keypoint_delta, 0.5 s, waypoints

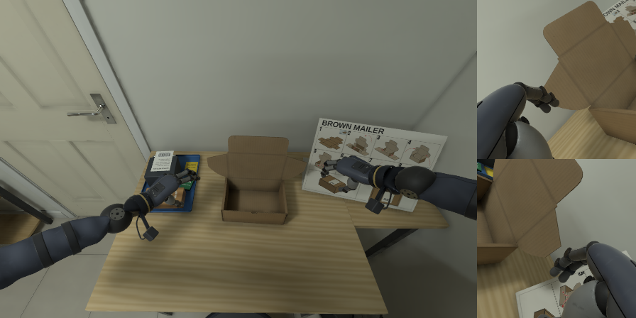R 307 526 380, -4 96 27, -61 -24 75, 50, tips 15 14 124, 24 79 125, 6 79 125, -10 40 66, -21 39 59. L -170 571 374, 41 80 44, -48 60 -64, 89, tips 15 5 125, 24 -99 125, 6 -99 125, -10 -40 66, -21 -39 59. Base. Head 0 48. Camera 718, 0 74 67, 100 0 0

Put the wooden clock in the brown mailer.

R500501500497498504503501497t500500500i500500500m500500500l500500500 L460493528458503437383570493t500500500m500501500r500500500l500500500 B500500500 E499501
